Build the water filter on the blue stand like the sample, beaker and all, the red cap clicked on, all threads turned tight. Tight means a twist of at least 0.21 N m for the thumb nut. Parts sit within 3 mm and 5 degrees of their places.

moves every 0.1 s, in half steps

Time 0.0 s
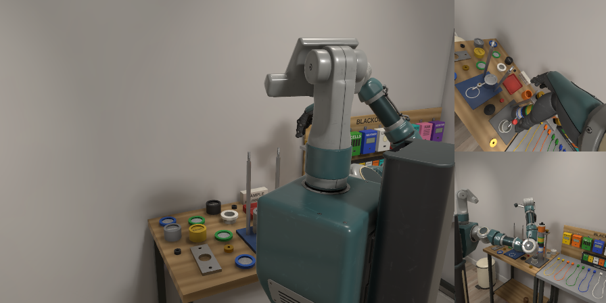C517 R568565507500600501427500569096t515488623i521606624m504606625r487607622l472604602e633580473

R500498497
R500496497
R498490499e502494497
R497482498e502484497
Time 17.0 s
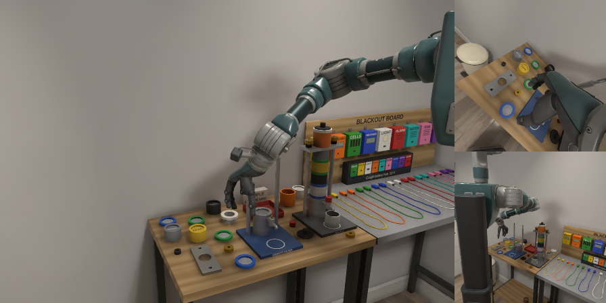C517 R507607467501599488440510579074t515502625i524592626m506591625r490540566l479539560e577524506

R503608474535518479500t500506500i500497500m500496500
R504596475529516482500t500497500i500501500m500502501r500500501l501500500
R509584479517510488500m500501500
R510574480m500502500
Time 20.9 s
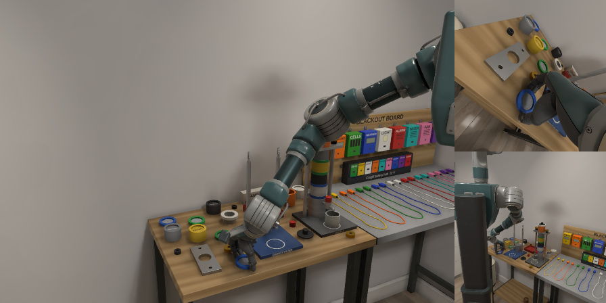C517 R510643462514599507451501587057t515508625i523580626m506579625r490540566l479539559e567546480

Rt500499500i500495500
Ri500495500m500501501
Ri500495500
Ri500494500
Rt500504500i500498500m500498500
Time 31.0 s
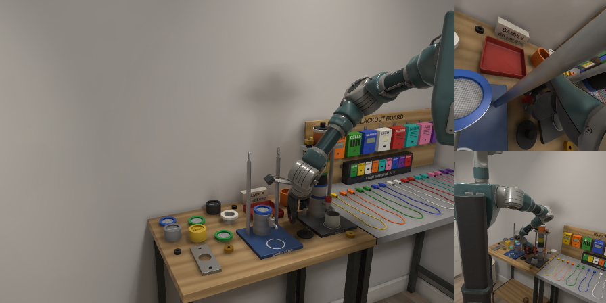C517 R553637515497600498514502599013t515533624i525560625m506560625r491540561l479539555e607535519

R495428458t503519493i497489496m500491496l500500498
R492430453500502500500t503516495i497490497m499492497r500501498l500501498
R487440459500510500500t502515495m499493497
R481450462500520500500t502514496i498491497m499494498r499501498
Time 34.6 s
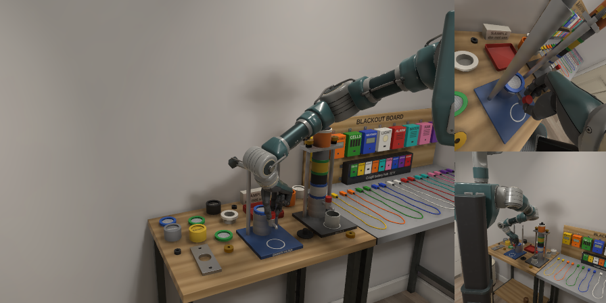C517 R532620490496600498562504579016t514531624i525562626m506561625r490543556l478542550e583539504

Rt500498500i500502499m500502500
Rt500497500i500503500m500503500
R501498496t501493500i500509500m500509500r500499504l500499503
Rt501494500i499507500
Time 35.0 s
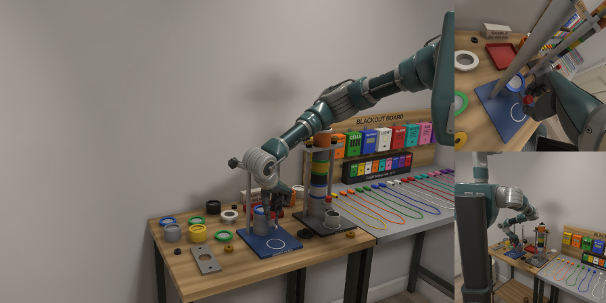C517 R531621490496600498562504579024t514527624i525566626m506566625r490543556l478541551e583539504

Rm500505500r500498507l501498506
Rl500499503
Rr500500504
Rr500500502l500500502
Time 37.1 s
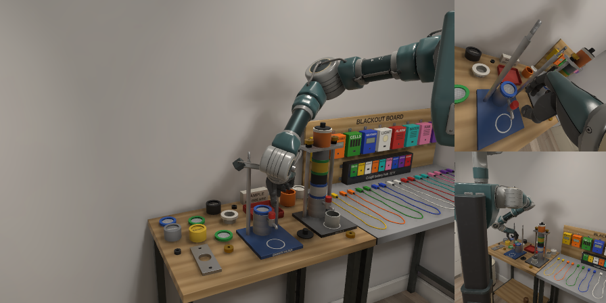C517 R534607487503597525521475594033t515523624i524570625m506571625r490540566l479540560e571521500

R505518491510484497500e497522490
R504512495506492499500
R501506496
hold
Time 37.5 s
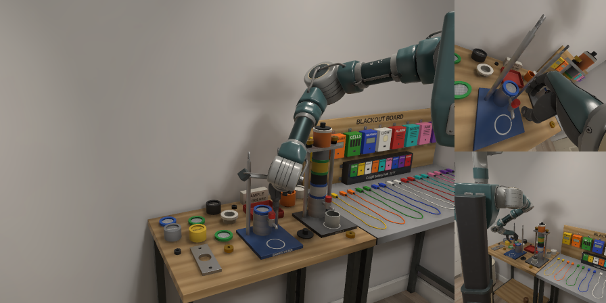C517 R534610486502595530514470594033t515523624i524570625m506571625r490540566l479540560e570524499

hold
hold
Rt504502501i500505500m500501500
Rt527514498i502523500m500514503r500500505l500499501
Rt547535486i503545492m500539502r498510535l499500516
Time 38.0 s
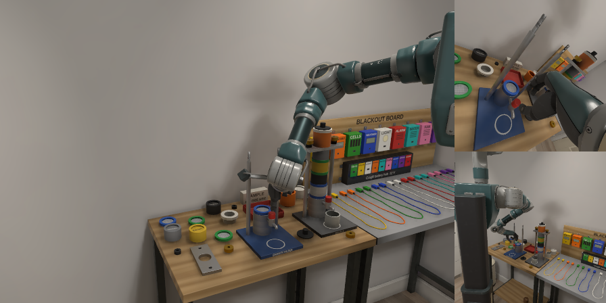C517 R534610486502595530514470594037t531529624i525584626m506579627r490539569l479539561e570524499

Rt547553469i503562476m499567487r493552554l492520540
Rt522561457i501545477m498563477r493596531l483563537
Rt495551461i500524483m498536482r495589502l480578512
Rt490529477m499525481r499552482l484560488
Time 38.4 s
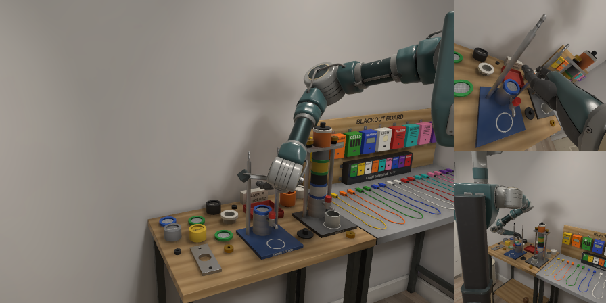C517 R534610485502595530514470594024t564596579i527638603m505633619r483632609l460605599e570524498

Rt495510491i498499501m499518486l494526485
Rt499492506i493477517m499494502r500495503l498505495
Rt493478514i490445526m502435512r502455516l503480512
Rt480464513i493422520m504402484r505413497l512442511
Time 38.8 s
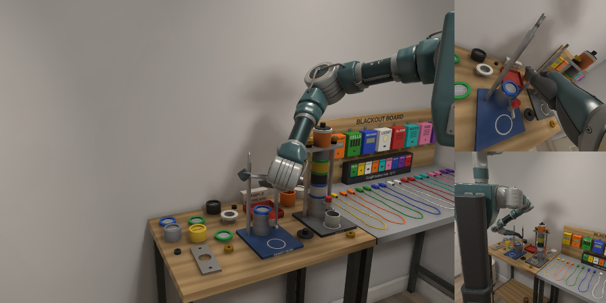C517 R534610487502595530515470594000t556588586i518603624m503603625r484611618l459607597e570524499

Rt468457501i498432506m504420456r506414460l519425481
Rt470464493i500460497m503463454r505449447l516444459
Ri500485497l511478461
Rt492491497i500496499m500499492
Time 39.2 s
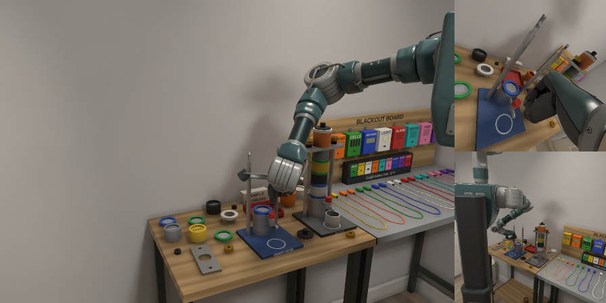C517 R534610486502595530514470594000t525546583i517551625m506544576r490540568l478539563e570524499

Rt497498497r500500497l501500495
R499502504t499499499
R497508513501500498500t497499499l500500499
R496516518t497499498
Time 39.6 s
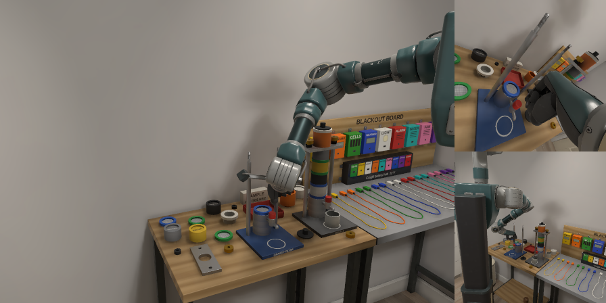C517 R534611488502595530514470594000t522545582i517549625m506544574r490540566l478539560e570524499

R497522513t499499499i500499500
R498526506498500499500t500500499
R500528500
R500528497
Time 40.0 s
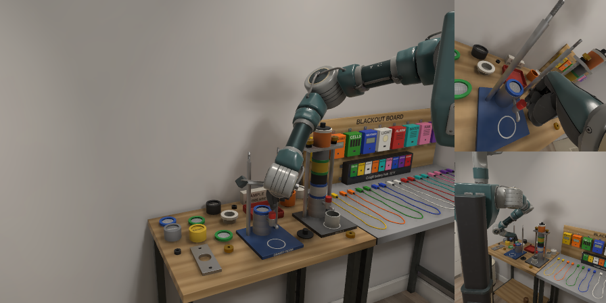C517 R533617490503595530514470594000t521544580i517548625m506544574r490540566l478539560e571527498

R499528494
R501528493
R502534491
R502538494
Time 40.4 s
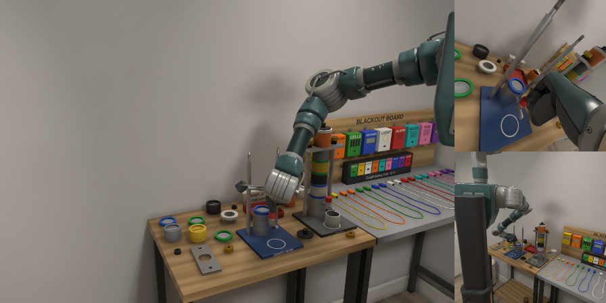C517 R533618489502595532514468594000t521544580i516553626m506544574r490540566l478539560e570529496

hold
hold
hold
Ri501493498
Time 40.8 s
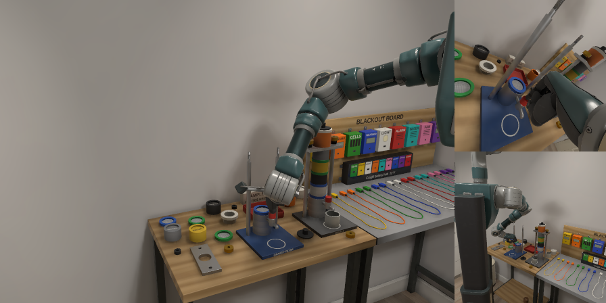C517 R533619489502595533514467593000t521544580i516554626m506544574r490540566l478539560e569530495

Ri501492498
R505528504i502490497
R505516504494500498500i502490497
R505502504i502489497
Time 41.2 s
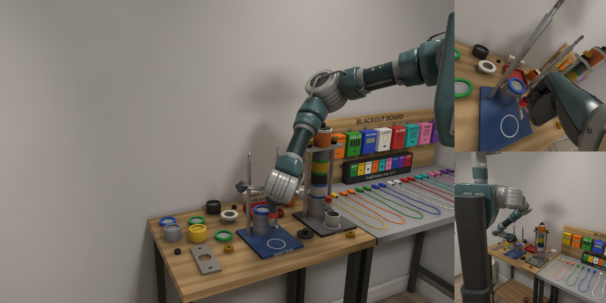C517 R533618489502595532514468594000t521544580i517550625m506544574r490540566l478539560e570530496

R503490502i502490496
R504476495i501490496
R505464484i501493497
R509460476500500503500i500502501
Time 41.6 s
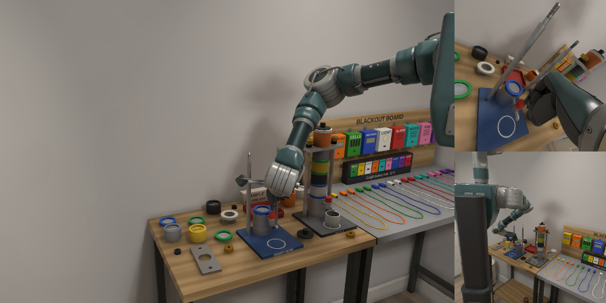C517 R533613488503595530514470594000t521544580i519540621m506544574r490540566l478539560e570526498

R506468479i499504502
R504480485i499505502
hold
Ri500502501
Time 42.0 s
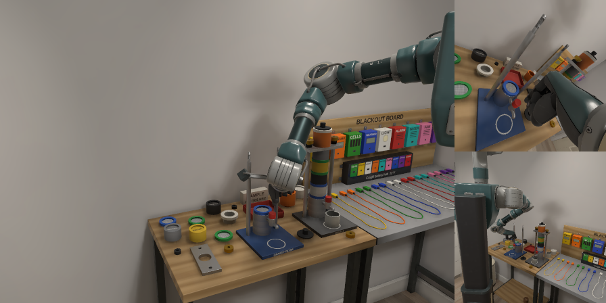C517 R534610486502595530514470594000t521544580i518545624m506544574r490540566l478539560e570524499

Ri500502501
hold
R501500498
R499506507
R498512516
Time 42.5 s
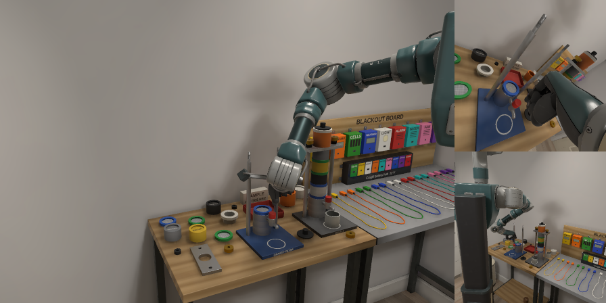C517 R534610487502595530514470594000t521544580i518547624m506544574r490540566l478539560e570524499

R496520518500500497500
R497524510
R499528502
R501528498
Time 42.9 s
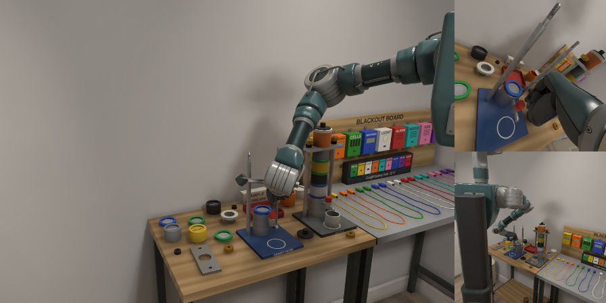C517 R533615490503595530514470594000t521544580i518547624m506544574r490540566l478539560e570526498

R501526496
R499524494
R501522493
R501528493i500499500
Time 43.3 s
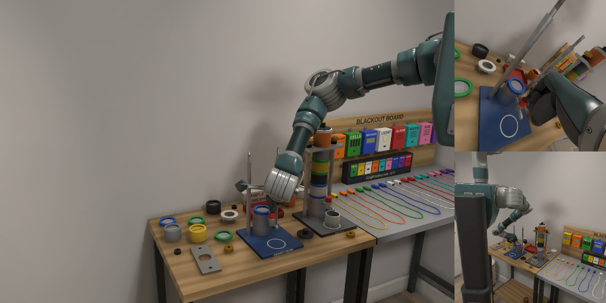C517 R533618489503595531514469594000t521544580i517550625m506544574r490540566l478539560e570529496

R502536494
R504542495
R504542498i501494498
Ri501494498
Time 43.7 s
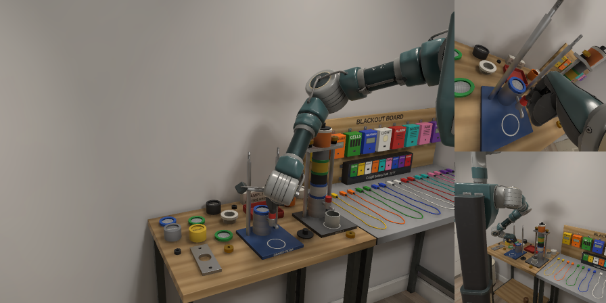C517 R533619488502594533515467593000t521544580i516555626m506544574r490540566l478539560e569530495

R496502505498500499500
Ri501492498
Ri501491497
R502506497
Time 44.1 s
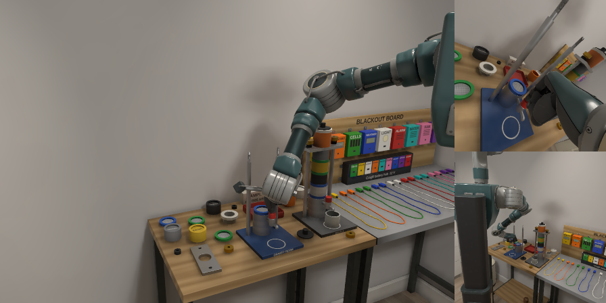C517 R532618490502594533515467593000t521544580i517550625m506544574r490540566l478539560e569529495

Ri501493497
R505504494i501492497
R504504495
R502502497i501491497
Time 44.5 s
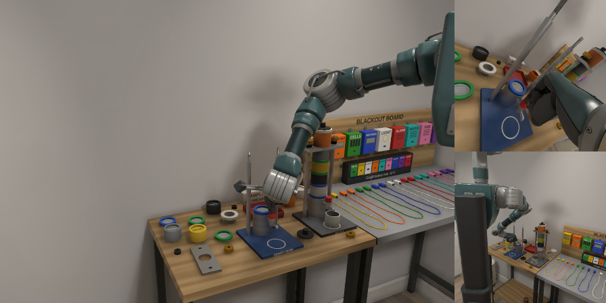C517 R532618490502594533515467593000t521544580i517548625m506544574r490540566l478539560e569529495

R501500496
R501498496
Ri501496498
hold
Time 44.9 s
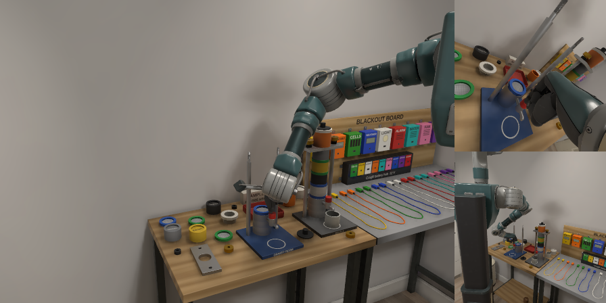C517 R532618489502595532515468594000t521544580i518543623m506544574r490540566l478539560e569529496

Ri500499500
Ri500501500
R503490492t500501500
R506480489499500502500i499501501
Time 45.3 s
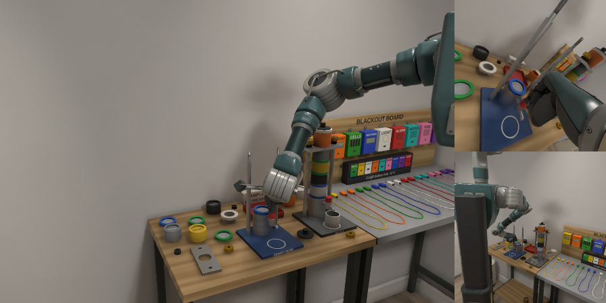C517 R532617489502595532514468594000t521543580i518544623m506544574r490540566l478539560e569528496

R508472486i499504501
R511470486497500500500
R510472485
R506476487497498500500i500499500
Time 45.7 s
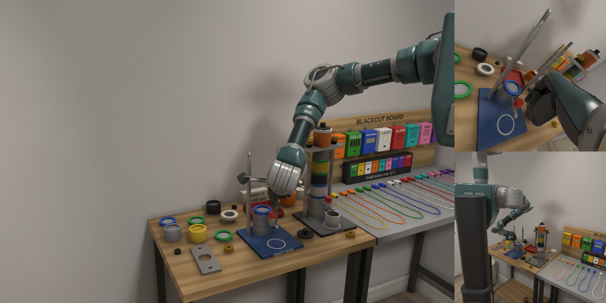C517 R534612487501595530515470594000t521544580i517547624m506544574r490540566l478539560e570525498

R505486491
Ri500499500
Ri500501500
hold
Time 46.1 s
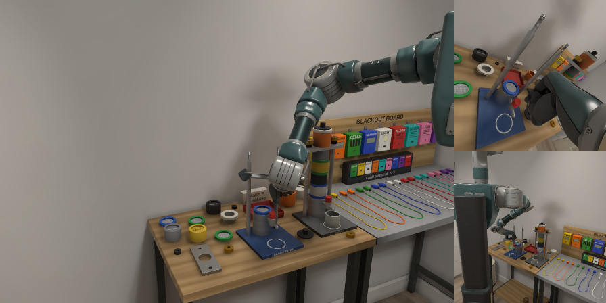C517 R534610486501595530514470595000t521544580i518546624m506544574r490540566l478539560e570524499

hold
R497506508501502498500
R494512518
R494520518500502497500
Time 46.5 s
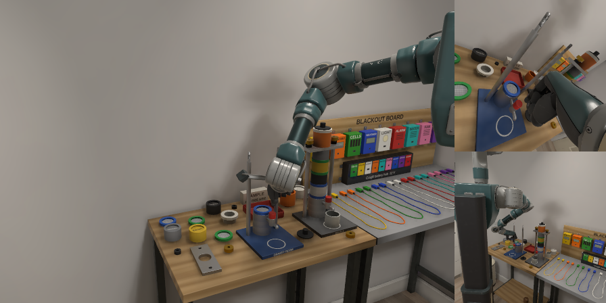C517 R533612488502595530514470594000t521544580i518545624m506544574r490540566l478539560e570524499

R496524512
R499528504
R501528498
R501526496
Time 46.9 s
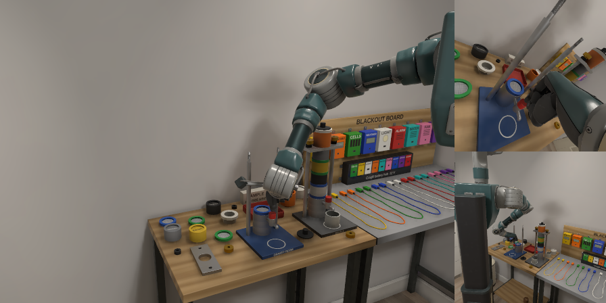C517 R533617490503595530515470594000t521544580i518545624m506544574r490540566l478539560e570527498

R499524494
R501522493
R503528492
R502536494i500502501
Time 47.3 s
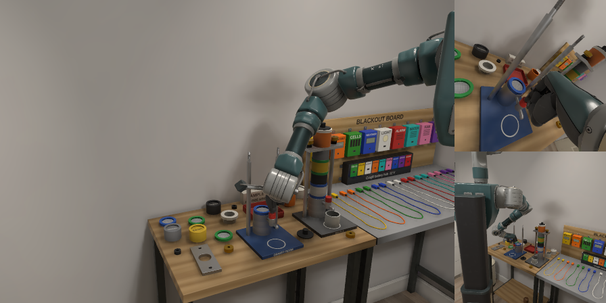C517 R533618489502595531515469594000t521544580i517548624m506544574r490540566l478539560e570529496

R502542494i500502501
hold
hold
R505540504i501496499
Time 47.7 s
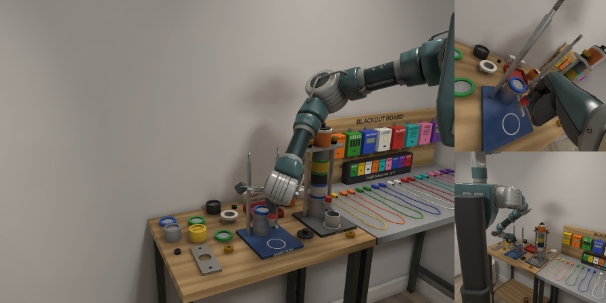C517 R532619488502595533515468593000t521544580i516553626m506544574r490540566l478539560e569530495

Ri501495499
Ri501494498
R506538505i501493498
R505526507
R507512508
R507498508i502491497
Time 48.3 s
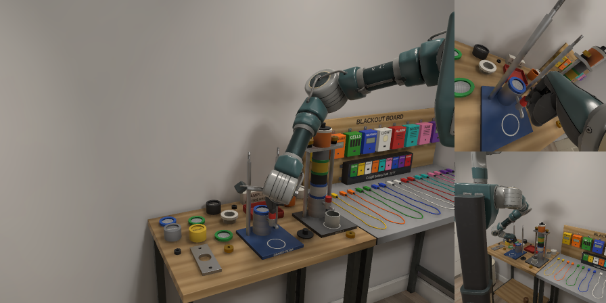C517 R533618489502595532515468594000t521544580i517550625m506544574r490540566l478539560e569529496

R505482504i501492497
R506468492
R508458481i500499500
R509464476502498501500i499504502
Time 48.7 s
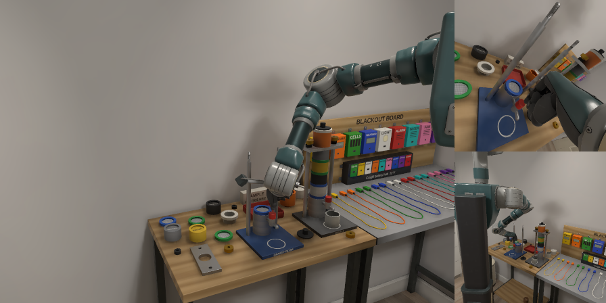C517 R534613488503595530514470594000t521544580i518543623m506544574r490540566l478539560e570525498

R505472481i499505502
hold
hold
R501500498
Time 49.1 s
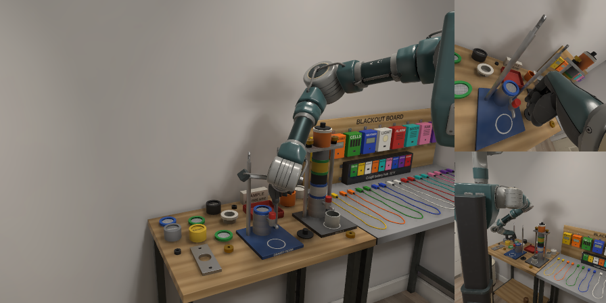C517 R534610486502595530514470594000t521544580i517548625m506544574r490540566l478539560e569524498

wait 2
Rt500500502i500503501m500500501
Rt499498518i499517504m500501512
Rt497481538i501537504m499514535
Rt495458541i502544501m499537547
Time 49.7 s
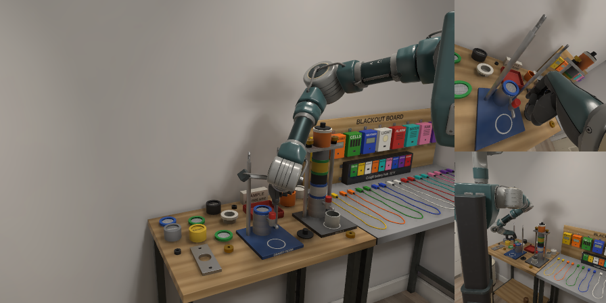C517 R534610486502595530514470594000t520542599i516565628m506545589r490540566l478539560e569524498

Rt495448525i505536498m501557537l501500500
Rt497462507i506525495m501543518
Rt499481498m501528502
Rt500493498m500512499
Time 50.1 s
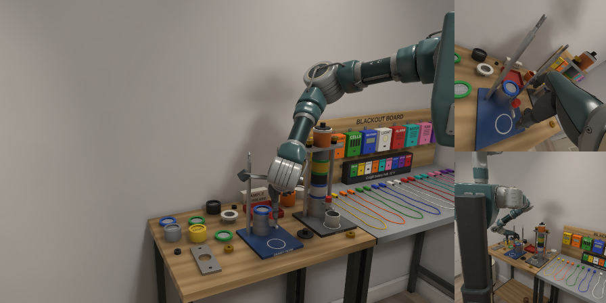C517 R534610486502595530514470594094t515491624i523601626m506599626r490540566l479539560e569524498

hold
hold
hold
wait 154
R502488497499504502500t500509501i501497500m500496500
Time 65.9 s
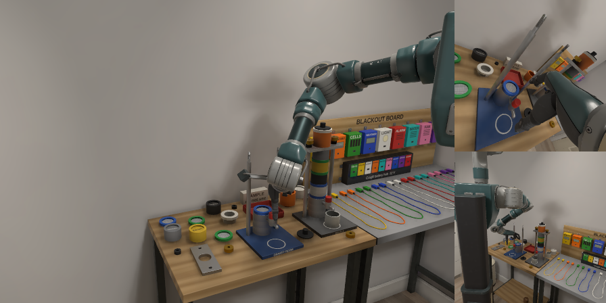C517 R534610486502595530514470594096t515488623i523602625m506606625r490540566l479539560e569524498

R507478498499508502500t500515501i501492500m500490500
R522472502498520499500t500515501i500491500m500488500
R538474504497532498500t499512500m500488500e512486517
R549474508494542498500t499506500i500493499m500488500e511474519
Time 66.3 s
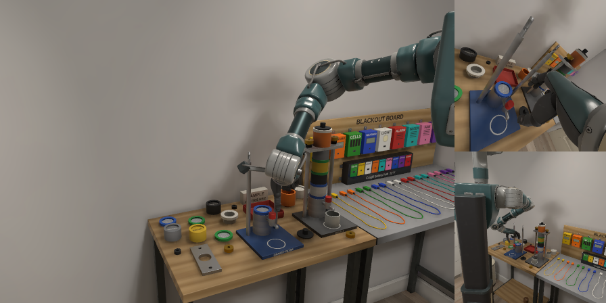C517 R538605487506596528526471592074t515504624i523592626m506594625r490540566l479539560e571522501

R555472510494550498500t500506500i500501500m500498500e510460520
R560468511494556498500t501515499i500495500m500495499r500500498l500500498e511454521
R565466511494558498500t500501500i500497500m500497500r500500499l501500500e524456531
R569466513494560498500t500497500i500497499e531458535
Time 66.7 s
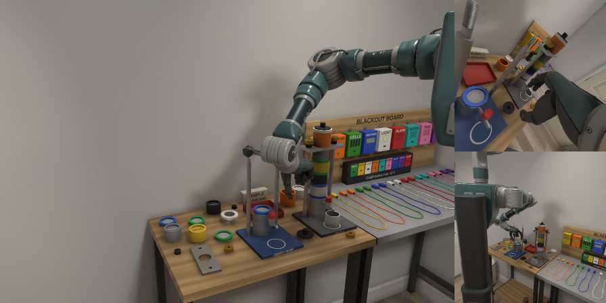C517 R550600489516597519557475578057t515516624i523588626m506586625r490540565l479539559e574513506

R570468514494560498500t500494500i500501499m501500500r500500501l500500501e543462542
R569466513493560499500t500497500i500498500m501500500
R570468512492560501500
R570464514493560502500t500499500
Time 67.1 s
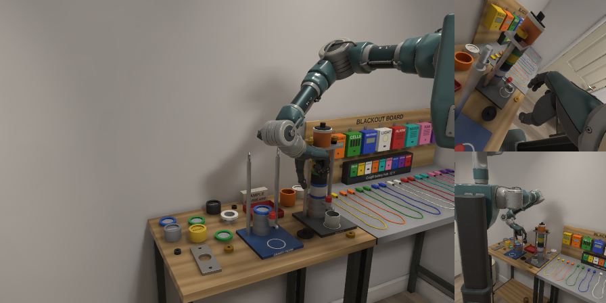C517 R564593492521598506584479550062t515509624i523586625m507586625r490540566l478539560e585507515

R572466516494560501500
R570466514494560501500
R572466516495560503500
R572464518495560503500
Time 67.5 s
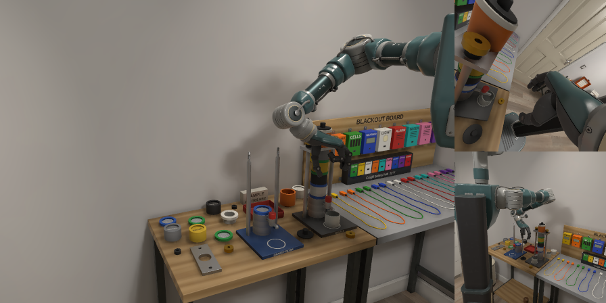C517 R578586495519598493598482512061t515509624i523585626m507585625r490540566l478539560e605504525

R574464520496560505500
R572462521496560505500e630482519
R572462521496558505500e636488508
R568462523496558505500e642498497
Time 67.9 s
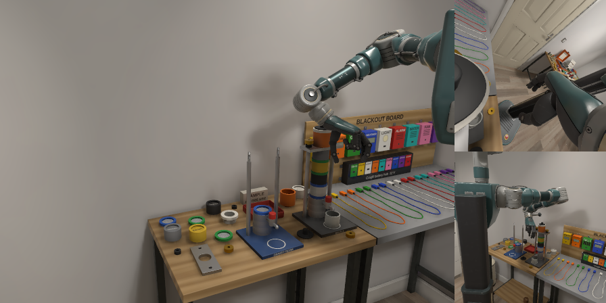C517 R593578500510598483595485471061t515509624i523585626m507585625r490540566l478539560e632501529

R563464527499558504500
R550462537499560504500
R535464543501560506500
R520468549501560506500
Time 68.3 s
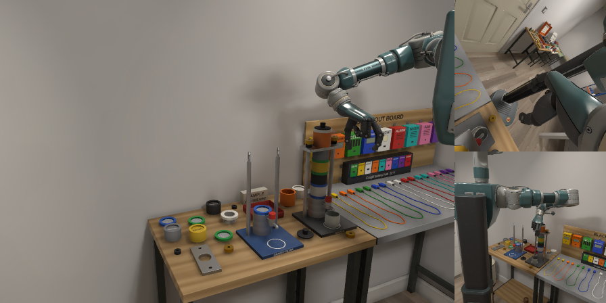C517 R603571507499598480575488435061t515509624i523585626m507585625r490540566l478539560e657502525

R510468551501558506500
R502468555501558506500
R495470558503558505500
R487470561505560504500
